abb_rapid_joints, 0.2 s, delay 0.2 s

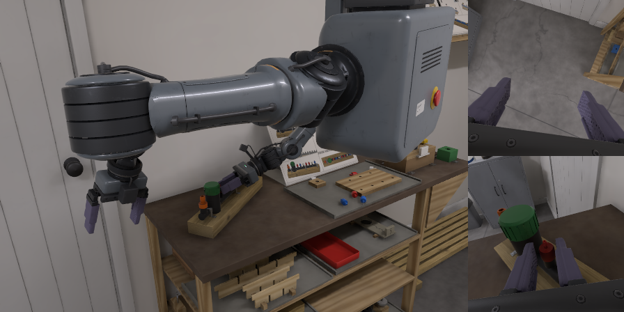R joints 65 39 -122 80 25 16 -109, 552 -81 108, 42 84 -34, 90 -44 0, 28. L joints 123 82 -130 127 -75 -19 -58, 407 433 269, 31 16 -94, -15 -97 -21, 94. Torso joints 756. Base. Camera -290 824 692, 61 -71 -36, -77 -64 -5
T_ROB_R: MoveAbsJ [65.5,39.2,-121.5,80.4,24.6,16.4,-109.0], vmax, fine, tool0;
T_ROB_R: g_MoveTo 28.4;
T_ROB_L: MoveAbsJ [123.4,81.8,-129.6,126.9,-75.2,-19.1,-57.9], vmax, fine, tool0;
T_ROB_L: g_MoveTo 94.0;
Set_torso [755.8];
Set_base [0.0,0.0,0.0];

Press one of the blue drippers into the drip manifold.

T_ROB_R: MoveAbsJ [66.5,40.5,-121.7,82.2,24.1,16.2,-109.2], vmax, fine, tool0;
T_ROB_R: g_MoveTo 28.2;
T_ROB_L: MoveAbsJ [123.4,81.7,-129.6,126.9,-75.1,-19.1,-57.9], vmax, fine, tool0;
Set_base [0.2,0.2,0.0];
